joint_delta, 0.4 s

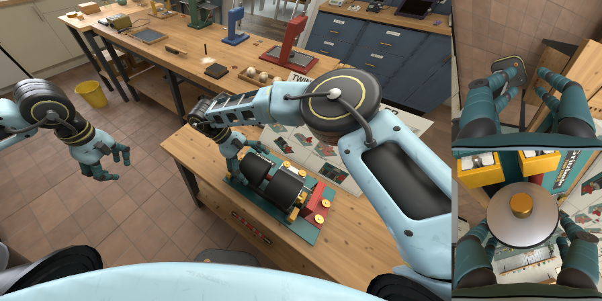R joints 102 -14 -127 66 -62 107 -71, 403 -57 124, -24 -69 -69, 80 -54 26, 104, tips 18 -60 131, 19 60 131, -19 60 131, -19 -60 131. L joints 70 94 -67 134 -87 91 25, 334 338 175, 0 0 -100, 96 -27 0, 30, tips 19 23 131, 19 -23 131, -19 -23 131, -19 23 131. Torso joints 771. Base. Camera 126 8 581, 58 4 -81, 8 -100 0

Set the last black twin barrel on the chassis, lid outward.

R563524541532524547499499t500499500i500500500m500500500r500500500 Lt500500500m500500500r500500500 B500500500
